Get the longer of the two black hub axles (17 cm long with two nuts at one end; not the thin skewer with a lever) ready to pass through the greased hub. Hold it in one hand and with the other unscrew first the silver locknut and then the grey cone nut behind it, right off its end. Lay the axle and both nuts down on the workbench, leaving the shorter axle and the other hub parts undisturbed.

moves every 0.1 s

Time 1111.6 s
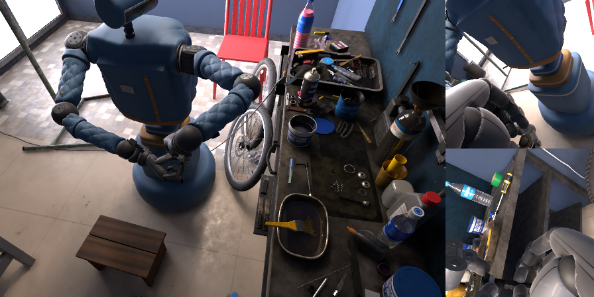C550 R467699396597496525524544413000t518536608i524552609m506545563r486543556e348682445 L466686396500600500559501419024t517473623i525433624m506433624r487460566e518642434

L500499501499551499500e466490481
L499499501500549499500e467474488
L499497501499550499500e466463494
L499498501499549499500e473469498
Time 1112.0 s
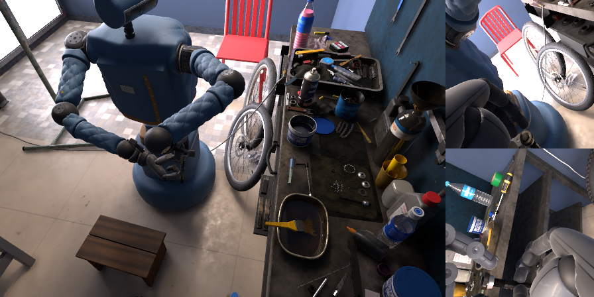C550 R467699396597496525524544413000t518536608i524552609m506545563r486543556e348682445 L465686396500600500476500403024t517473623i525433624m506433624r487460566e504632429

L500498501500531499500e483483499
L500498501500511500500
hold
hold
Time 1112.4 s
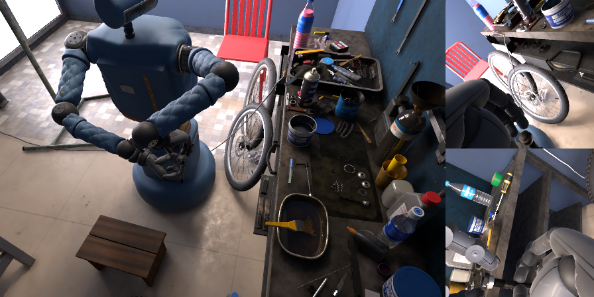C550 R467699396597496525524544413000t518536608i524552609m506545563r486543556e348682445 L466686395500600500449500414024t517473623i525433624m506433624r487460566e501627429

L499499501499499500500t500498500i500502500m500502500
L499499501t500496500i500504500m500504500
L499499501500499500500t500496500i500504500
L499498501500495500500t500496500i500504500m500504500
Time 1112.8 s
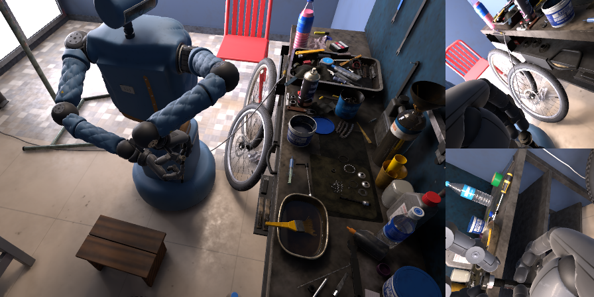C550 R467699396597496525524544413000t518536607i524552609m506545563r486543556e348682445 L465686395500600500450500413018t517470623i525436625m506436624r487460566e501627429

L499498502500477500500t500496500i500504500m500504500
L500499502500457500500t500498500i500501500m500501500e510505503
L501499502500447500500t501491497i500504498m500503498r500500498
L500498502499446500500t502485494i499507497m500505497r500500497
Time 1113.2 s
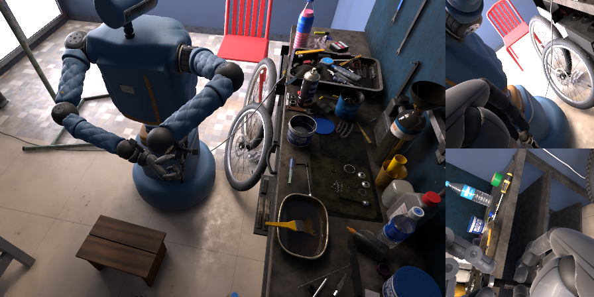C550 R467699396597496525524544413000t518536607i524552608m506545563r486543556e348682445 L466686395500600500504500400012t517467623i525438624m506439624r487460566e506629431

L499498503500446500500t502487495
L499498503500446501500t502487495i499509497m500504498r500500497e538517519
L499498503500446501500t503486495i499511497m500503499r500500497e542522524
L500498503500446500500t503485495i499513496m500504499
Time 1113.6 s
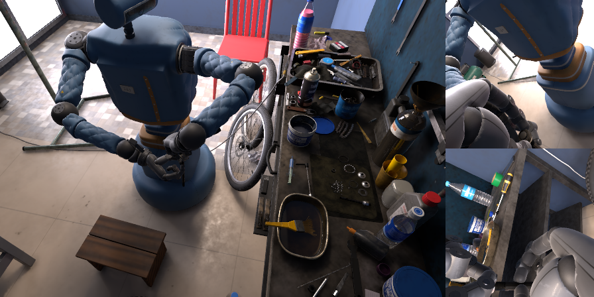C550 R467699396597496525524544413000t517536607i524552608m506545563r486543556e348682445 L466686396500600500576500435006t516464622i525437624m506445621r487460562e523635440

L499497502500446500500r500500497
L498497502499447500500t504485495
L498498502499452500500t504487496i499512497r500499497e525504532
L498498503499456501500t504489497i499510497m500499501
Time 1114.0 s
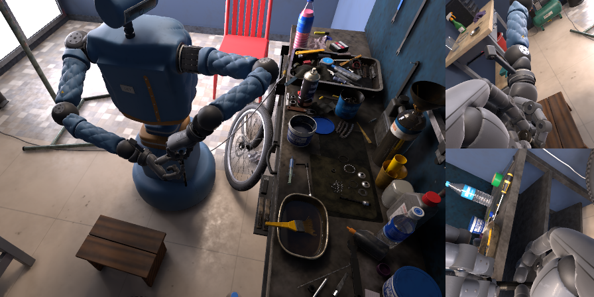C550 R467699396597496525524544413000t516537607i524552608m506545563r486543556e348683445 L466686396501600500600499509004t515463622i525437624m506448620r487459559e537639455

L498498502499459501500t504492498i499509498m500498502r500499498
Rt506514495 L498498502500462500500t504494499i499508498m500497502r500499498
L498498502500464500500t503495499i499507498m500496502
L498498502500464500500t503496499i499505498r500499499e503505503
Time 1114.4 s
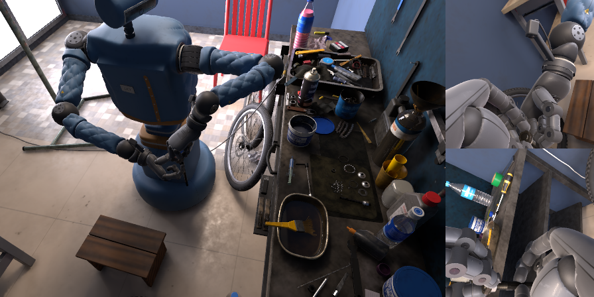C550 R466699396597496525524544413000t516537607i524552608m506545563r486543556e348683445 L465686396501600499578500563008t516466623i525438625m506445622r487458557e542641462

L499498502500463500500t502497499i500504499m500497501
L499499501500462500500t502498499i500503499m500497501r500500501e496501491
L498498501500460500500r500501503
L498499501500457500500t502495499m500499500
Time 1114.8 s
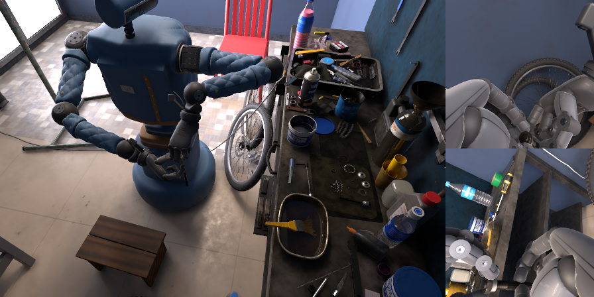C550 R466699396597496525524544413000t516537607i524552608m506545563r486543556e348683445 L465686396500600500530500595011t517468623i525439624m506441624r487458557e541641460

L498498500500455500500t502492498i500504499m500502499r500500501
L498498500500452500500t502489498i499505499m500503499r500499499
L499499500501449499500t502489497i499506498r500499498e461473464
L499499500501447499500t502491498
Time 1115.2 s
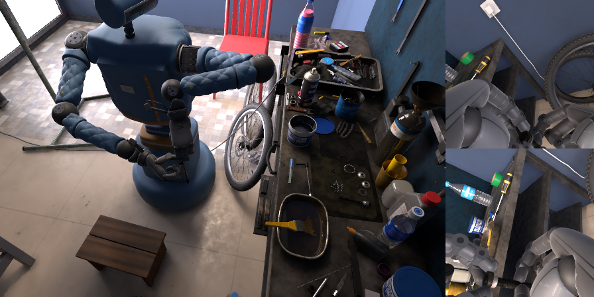C550 R466699396597496524524544413000t516537607i524552608m506545563r486543556e348683445 L465686396499600499469500595009t517466623i525438625m506443623r487458558e529631447

L499498501500446499500t502493498i499507498e454480467
L499498501500445499500t502495499i499506499r500500499e454477474
L499499501501445499500t502496499m500499501e452475480
L500498501501445499500t502497500i499505499r500500501e457482484
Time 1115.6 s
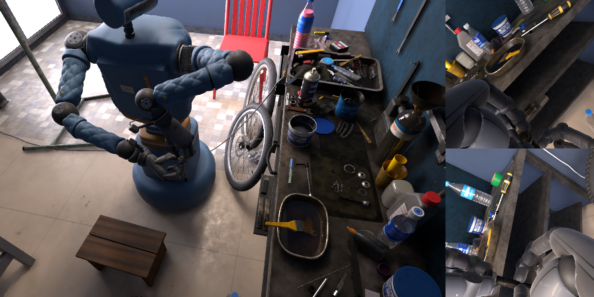C550 R467699396597496525524544413000t517536607i524552609m506545563r486543556e348683445 L465686395499600499409500542008t516465623i525438625m506444623r486457557e510621436

L500498501501449499500t502498500m500498501e464486489
L499498501501468500500t502499500i500504499r500501503
L498498502500489500500i500503499m500498501r500501503
Lt501499499r500501504
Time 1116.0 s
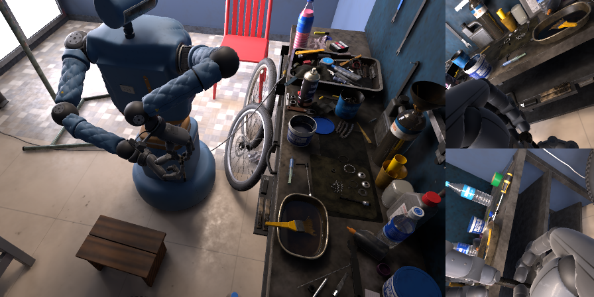C550 R467699396597496525524544413000t518536607i524552609m506545563r486543556e348682445 L465685395500600499401500483011t517467624i525438625m506442624r487458559e501617434

hold
Lt500499500i500502499
L499498501501500500500t500499500i500501500r500500499
Lt500500501i500499500r500500498
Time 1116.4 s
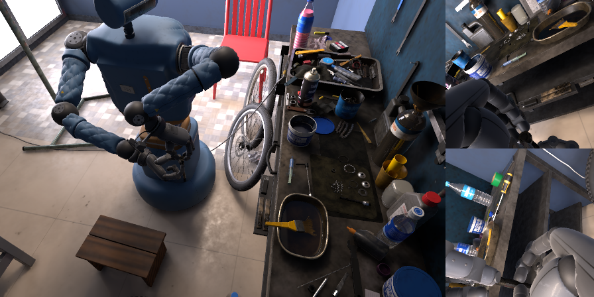C550 R467699396597496525524544413000t518536607i524552609m506545563r486543556e348683445 L465685395500600500401500484011t517467624i525437625m506441625r487459562e501618434

Lt500501500i500499500m500499500
L499499501500504500500t500502500i500498500m500498500
L499499501500523500500t500503500i500498500m500497500e507497505
L499498502500543500500t500506500i500495500m500493500r500500501
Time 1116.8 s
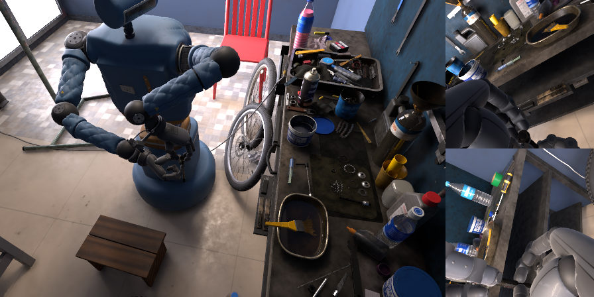C550 R467699396597496525524544413000t518536607i524552609m506545563r486543556e348682445 L465686395500600500400500491014t517468624i525435625m506440625r487459560e502617435

L499498503500552500500i500496499m500493500r500501504e529500516
L499499502500554500500i500498499r500501505
L499499502500554500500i500501500r500501505
L499498502500554500500i500501500e548528523
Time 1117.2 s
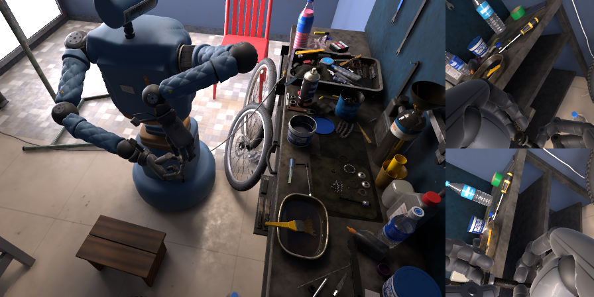C550 R467699396597496525524544413000t518536607i524552609m506545563r486543556e348682445 L465686396500600501431500572025t517474624i525432625m506433625r487460565e518620443

L500498502500553500500i500501500r500500502
L500499502500551500500
L500498502500548500500
L500498502500545500500e525526524
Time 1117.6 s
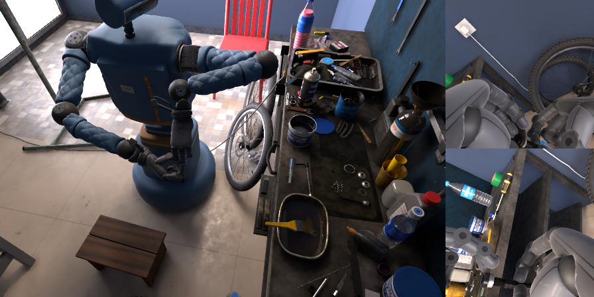C550 R467699396597496525524544413000t518536607i524552609m506545563r486543556e348683445 L465686396501600501501499600025t517474624i525433625m506433625r487460566e536634456

L500498502500543501500
L500498501500541501500
L500499501500539500500
L500499501500538500500
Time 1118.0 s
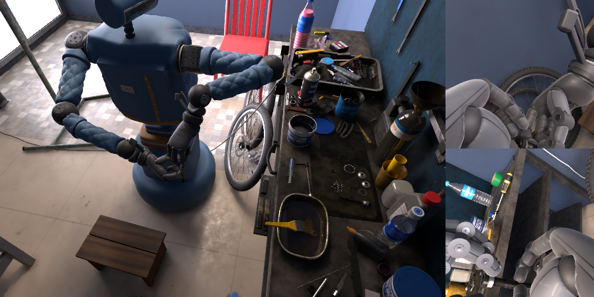C550 R467699396597496525524544413000t518536607i524552609m506545563r486543556e348683445 L465686396500600501560499580025t517474624i525433625m506433625r487460567e542642462

L500498501499538500500
L501498501499538500500e496509487
L500499502500540500500
L500500502500543500500
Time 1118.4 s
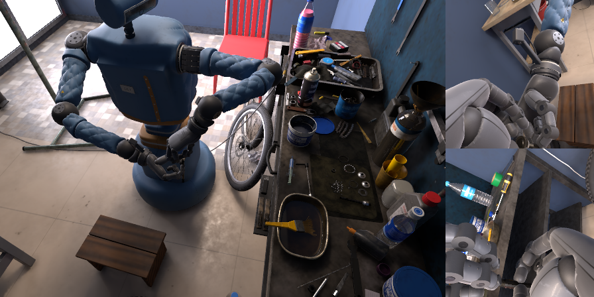C550 R467699396597496525524544413000t518536607i524552609m506545563r486543556e348683445 L466686396500600501594500533025t517474624i525433625m506433625r487460567e540645458

L499498501500546500500
L499498501500551500500
L499499501499554500500
L500499501499554500500
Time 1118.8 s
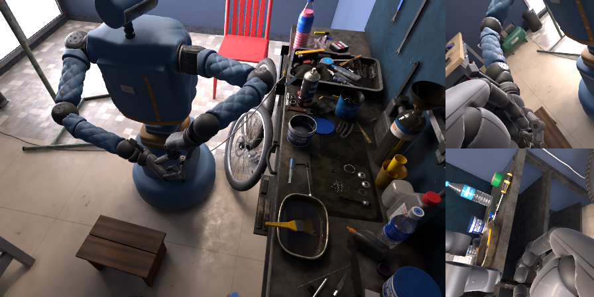C550 R467699396597496524524544413000t518536607i524552609m506545563r486543556e348682445 L466686396500600500591500459025t517474624i525433625m506433625r487460567e530644444

L500498501500554499500e461496466
L499498500500555499500
L499499500500553499500e461495474
L499500501499547499500e467489481
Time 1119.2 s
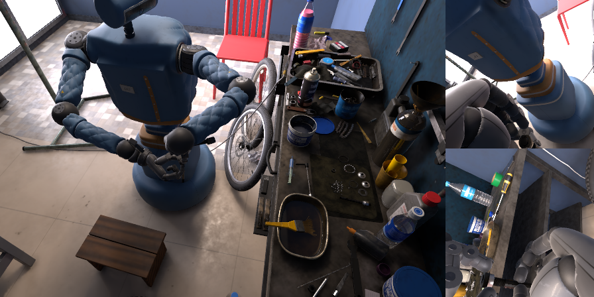C550 R467699396597496525524544413000t518536607i524552609m506545563r486543556e348683445 L466686396499600501532501405025t517474624i525433625m506433625r487460567e514643431

L499498501499543499500e471474490
L500498501499546499500e468463496
L499497501499550500500e471465498
L499497501500537500500e480479499
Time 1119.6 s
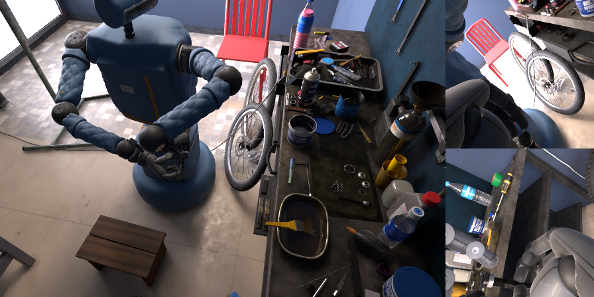C550 R467699396597496525524544413000t518536607i524552609m506545563r486543556e348682445 L465685395500600500462500407025t517474624i525433625m506433625r487460567e502629429

L500499501501515500500
L500499501500503500500
hold
Lt500498500i500501500m500501500
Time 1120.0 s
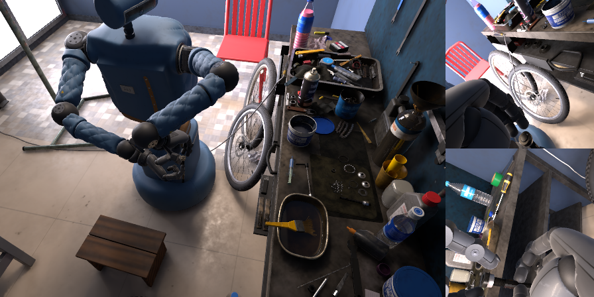C550 R467699396597496525524544413000t518536607i524552609m506545563r486543556e348682445 L466685395500600501450501413025t517474624i525433625m506433625r487460567e501627429

Lt500494500i500505500m500505500
L499499502499500500500
Lt500495500i500505500m500505500
L499498502499499500500i500501500m500501500
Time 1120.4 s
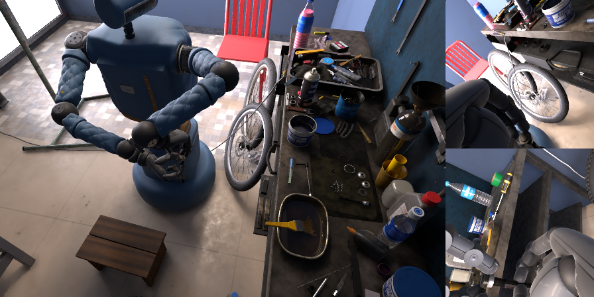C550 R467699396597496525524544413000t518536607i524552609m506545563r486543556e348682445 L465686395500600500450500413015t517468624i525437625m506437625r487460567e501627429

L499498502499483500500t501492498i500504499m500504499r500500499
L500498502500461500500t501486496i499507498m500506498r500500497e507505501
L501499501500449500500t501486495m500506497
L500498502500446501500t501489497i499508498m500504498r500500497
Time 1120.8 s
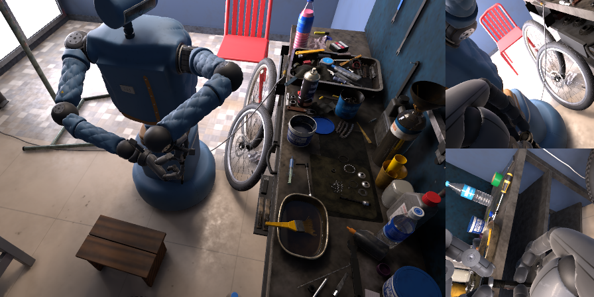C550 R467699396597496525524544413000t517536607i524552609m506545563r486543556e348682445 L466685395501600499497499400007t516464623i525438625m506443623r487460564e505628431

L500499503500446501500t502493498i499507498m500501500r500500497
L500498503500446500500t503495499r500500497e537516518
L499498503500446500500t503496499i500506498m500499501r500500497e540521522
L499498502500446501500t502497499i500505499m500498501r500500497
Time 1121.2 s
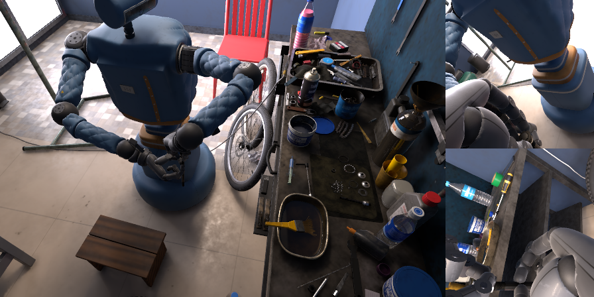C550 R467699396597496525524544413000t517536607i524552609m506545563r486543556e348682445 L466685396501600499572499430007t516465623i525438625m506444623r487460561e522635439

L499498502499446501500t502498499i500503499m500497501r500499498
L499498503499446500500t501498500e532507534
L499498503500450500500r500499501
L498498502500455501500t501496499r500500502
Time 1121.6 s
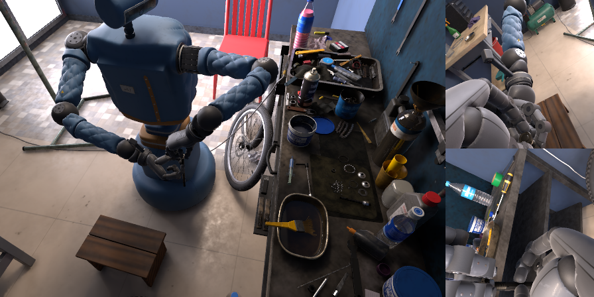C550 R467699396597496525524544413000t516536607i524552609m506545563r486543556e348682445 L466685396501600500600499504011t516467624i525439624m506441624r487459559e536638454

L498499502499459501500t502495499e514502522
L498499502499462500500t502496499
L498498502499463500500
L498499502500464500500e505510504
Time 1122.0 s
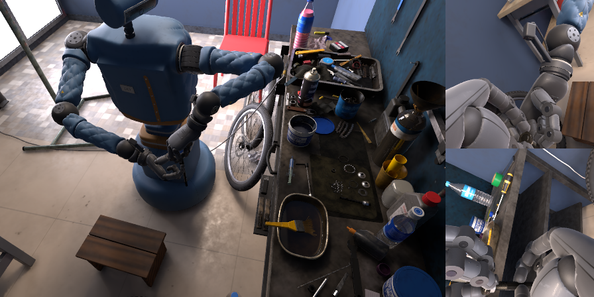C550 R466699396597496525524544413000t516537607i524552608m506545563r486543556e348683445 L465685396500600499580500560011t517467624i525439624m506441624r487459561e542640462

L498499502500464500500t501496499
L499499501500463499500e497503492
L499497501499462499500
L499499501499459500500
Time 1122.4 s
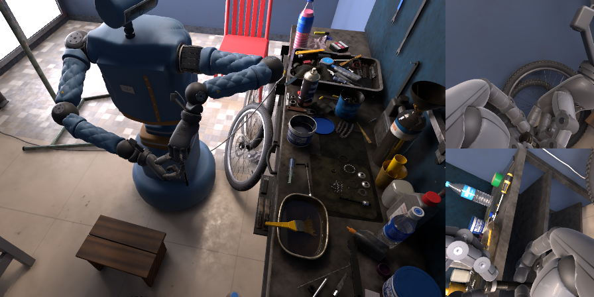C550 R466699396597496524524544413000t516537607i524552608m506545563r486543556e348683445 L465685396500600500536500593010t517467624i525439624m506441624r487459561e541642461

L498498501500457500500
L498498500500454499500e471473469
L498499500500451499500
L499498500500448499500e457474464
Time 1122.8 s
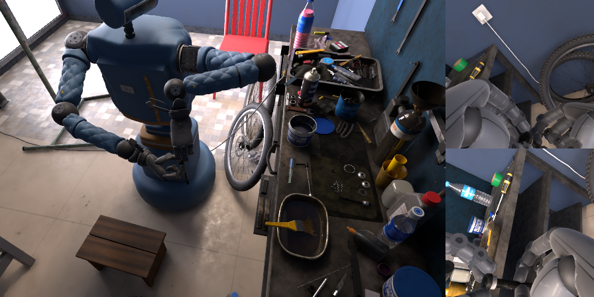C550 R466699396597496524524544413000t516537607i524552609m506545563r486543556e348683445 L465685396499600500467500594010t517467624i525439624m506441624r487459561e531632449

L499498500500446499500
L499498500500446499500t502496499e453480470
L499498500500446499500e453478477
L500498501500445498500t501496499m500501500e455478483
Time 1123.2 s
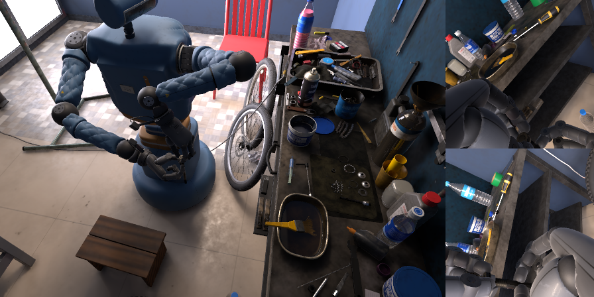C550 R467699396597496525524544413000t517536607i524552609m506545563r486543556e348683445 L465685396499600499408499540010t517466623i525439624m506440624r487459561e512622437

L500498501501446499500t501496499i500503500r500500499e458481487
L499497501500460499500m500502499e470486493
L499498501500482499500t500495499r500499499
Lt500496499
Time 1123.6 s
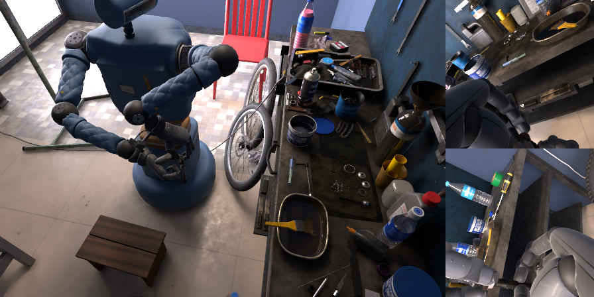C550 R467699396597496525524544413000t517536607i524552609m506545563r486543556e348682445 L465685395500600499401500483009t518465623i525439625m506441624r487459560e500616434

Lt500498499m500501500
L499498502t500499500i500502499r500500501
Lt500499500i500501500m500501500
Lt500499500i500499500m500500499r500501500
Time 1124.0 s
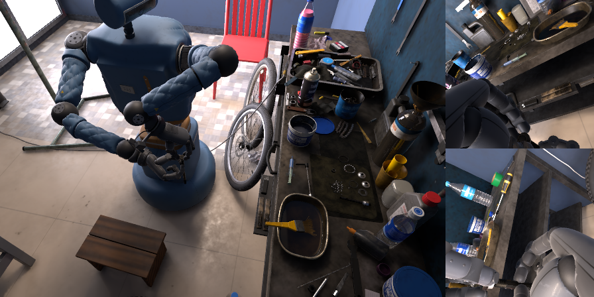C550 R467699396597496525524544413000t517536607i524552609m506545563r486543556e348682445 L465685396500600500401500484010t517466624i525439625m506440624r487458560e500616434

Lt500500499m500499500r500500499
Lt500501500i500498500m500498500
L499499501500514500500t500503500i500498500m500497500
L499499501500534500500t500504500i500496500m500496500e514498508
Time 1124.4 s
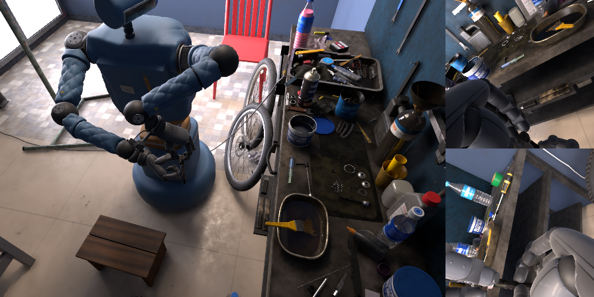C550 R467699396597496525524544413000t517536607i524552609m506545563r486543556e348682445 L465685395500600500400500492013t517467623i525437625m506438624r487458559e501616435

L500498502500546500500t500506500i500495500m500494500r500501503
L499497503500550500500t500505500r500501505
L499498502500550500500i500498499m500498500r500501505
L499499502500550500500r500501504
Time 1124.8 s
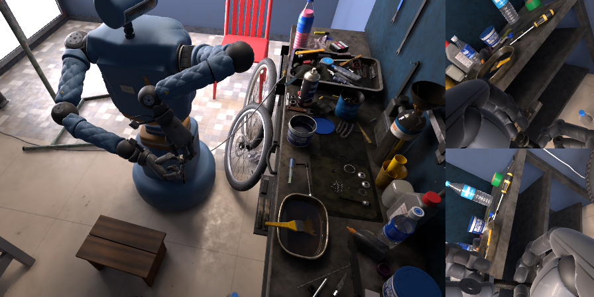C550 R467699396597496525524544413000t517536607i524552609m506545563r486543556e348682445 L465685396500600500421500561024t517473623i525432625m506433624r487459564e515618442

L499499502500550500500r500500503e545532520
L499498502500550500500r500500502
L500499502500549500500
L500498502500547500500i500501500
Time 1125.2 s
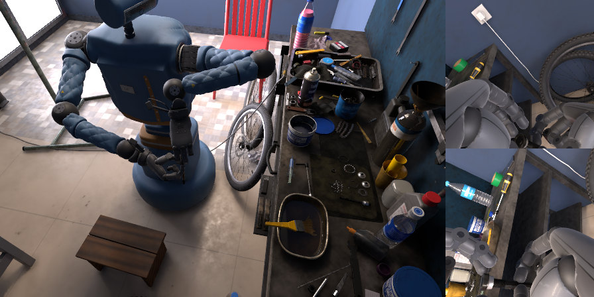C550 R467699396597496525524544413000t517536607i524552609m506545563r486543556e348682445 L465685396500600500477500597024t517473623i525432624m506433624r487460566e533632453

L501499502500545500500
L501499502500542500500
L500498501500539500500
L500498501500538500500
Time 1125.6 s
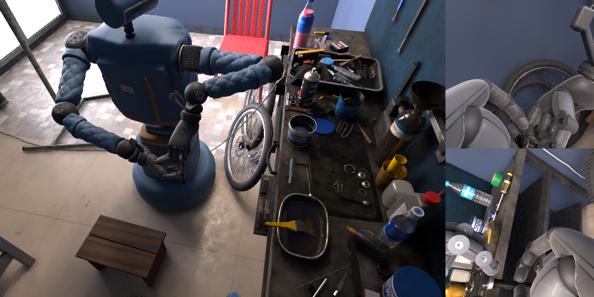C550 R467699396597496525524544413000t517536607i524552609m506545563r486543556e348683445 L465685396500600500548500588023t517473623i525433624m506433624r487460567e542642461

L500499501500538500500
L500499501500538500500
L500498501499538500500e495504488
L500498501499540500500e492507481
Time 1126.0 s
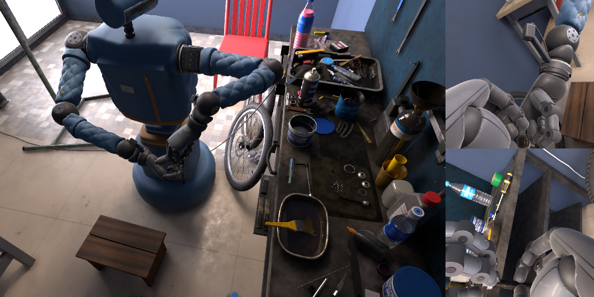C550 R467699396597496525524544413000t517536607i524552609m506545563r486543556e348683445 L465685396500600500588500547023t517473623i525433624m506433624r487460567e541645460

Re500501500 L500499502500543500500e485509474
L500499501500547499500
L500499501500550500500
L499498501500551500500
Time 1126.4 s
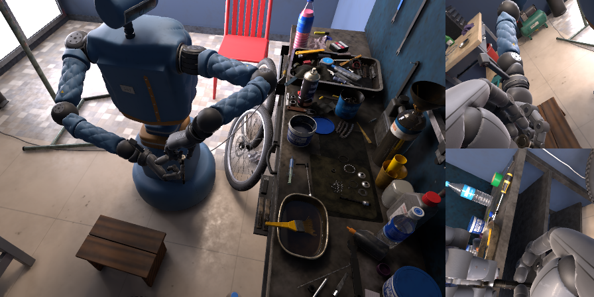C550 R467699396597496524524544413000t517536607i524552609m506545563r486543556e348682445 L466685396500600500598500479023t517473623i525433624m506433624r487460567e534647448

L499499501499551500500e466496465
L499499501499551499500e463493467
L500498501499550499500e463492471
L500499500500550499500
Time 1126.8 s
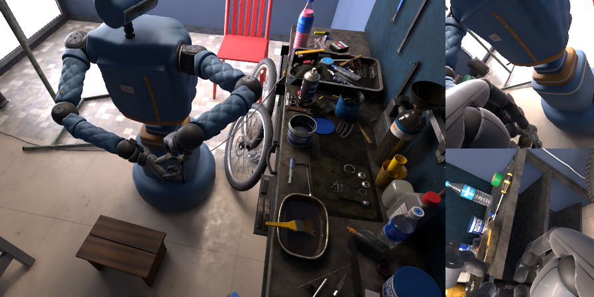C550 R467699396597496525524544413000t517536607i524552609m506545563r486543556e348682445 L466685396499600500555500416023t517473623i525433624m506433624r487460567e519644434

L499499500500549499500e464487479
L499499501499547499500e468471487
L499497501498547499500e469461494
L500498501499549499500e470463498
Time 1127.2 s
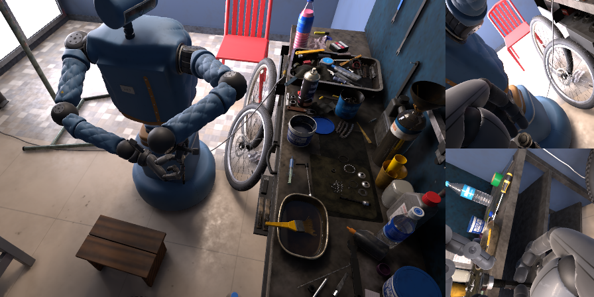C550 R467699396597496525524544413000t517536607i524552609m506545563r486543556e348682445 L466685396499600500494500400023t517473623i525433624m506433624r487460567e506633429

L499498501500540499500e477475499
L499499501500520500500
hold
hold
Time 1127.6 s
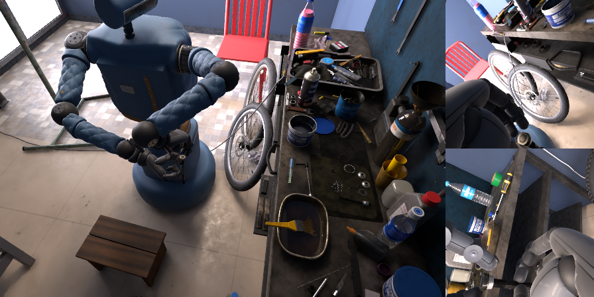C550 R467699396597496525524544413000t517536607i524552609m506545563r486543556e348682445 L466685395500600500450500414023t517473623i525433624m506433624r487460567e501627429

hold
Lt500496500i500503500m500504500
hold
Lt500496500i500503500m500504500
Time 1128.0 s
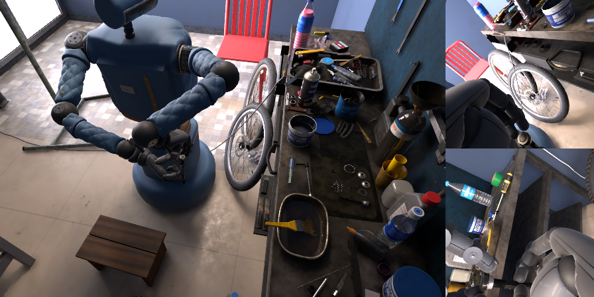C550 R467699396597496525524544413000t517536607i524552609m506545563r486543556e348682445 L465685395500600500450500413017t517470623i525436624m506437624r487460567e501627429

L500498501500496499500t500496500i500503500m500504500
L500498502500477499500i500503500
L500499502499456500500t500499500i500501500m500500501e509504502
L501499502499447500500t500495498i500502499m500502499r500500499
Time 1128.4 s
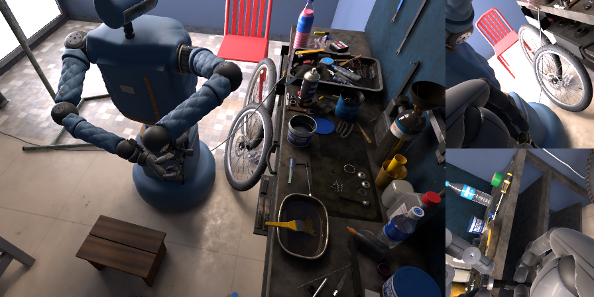C550 R467699396597496525524544413000t517536607i524552609m506545563r486543556e348682445 L466685395501600499493499400013t517468624i525438624m506439625r487460567e504628430

L500498502500446501500t501487496i500505499m500505498r500500497
L499498502500446501500t502483494i499507498m500508496e533516513
L499498503500446500500i499508498r500500497e538519518
L499498503500446500500m500507497r500500497
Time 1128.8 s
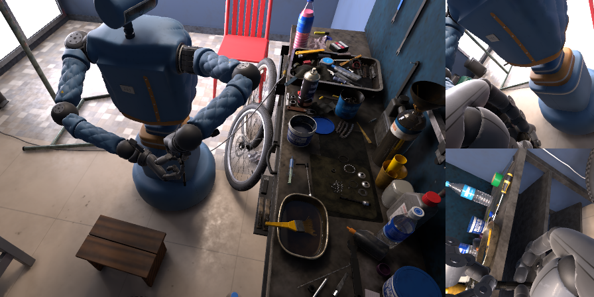C550 R467699396597496525524544413000t517536607i524552609m506545563r486543556e348682445 L466685396501600500561499421008t517464622i525439624m506441623r487460564e519633437

L499498503500446500500t502487496m500506498
L499497502500446500500t501488496r500500497
L499498502500447500500i499507498m500505498r500500497
L499498502499452501500t501490497i500506498m500504498
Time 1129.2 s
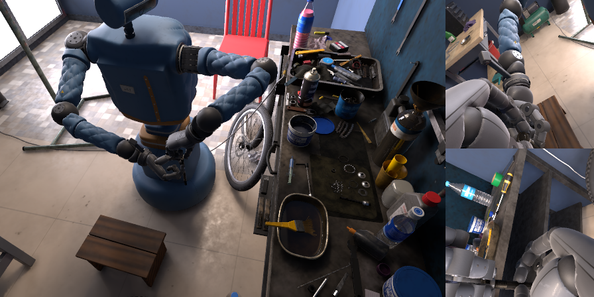C550 R467699396597496525524544413000t517536607i524552609m506545563r486543556e348682445 L466685396501600500600499491008t517465623i525439624m506441624r487459560e534638451

L498498502499456501500t501491497i500505498r500499497
L498498502500459500500t501492498i500504499m500503499e513503520
L498498502500462500500
L498498501500464500500r500499499
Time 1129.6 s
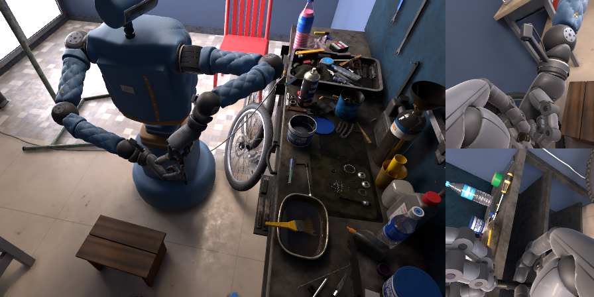C550 R467699396597496525524544413000t517536607i524552609m506545563r486543556e348682445 L465685396501600500582500557009t516465623i525439624m506441624r487459557e541640461

L499499501500464501500t502492498m500503499e503506503
L499499501500463500500t502493498i500503499m500502499r500499499e501506498
L499498501500462500500t501494498
L498498501500460500500t501495498e490493485
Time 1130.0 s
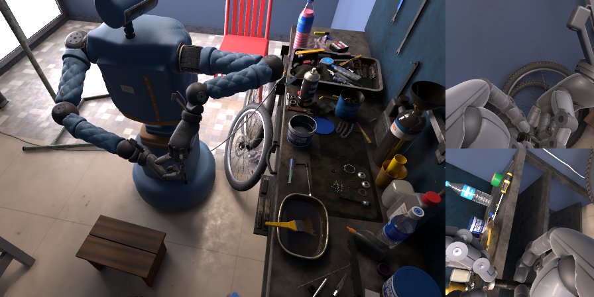C550 R467699396597496525524544413000t517536607i524552609m506545563r486543556e348683445 L465685396501600500538500592009t517465623i525439624m506441624r486457556e542641462

L498498500500457500500
L498499500500455500500
L499498500500452500500t501492498
L499498500500449500500t501490497i500505498m500504498e462472466
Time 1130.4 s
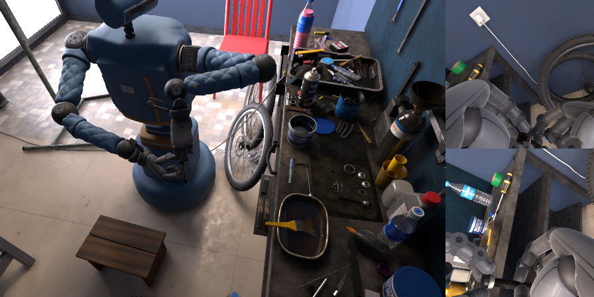C550 R467699396597496525524544413000t517536607i524552609m506545563r486543556e348682445 L465685396500600500469500595009t517465623i525439624m506441624r486457556e533634451

L499498500500447500500
L499498500500445499500t501490497e454479467
L499499501501445499500e452478473
L499499501501445499500t502489497m500505498e455478480
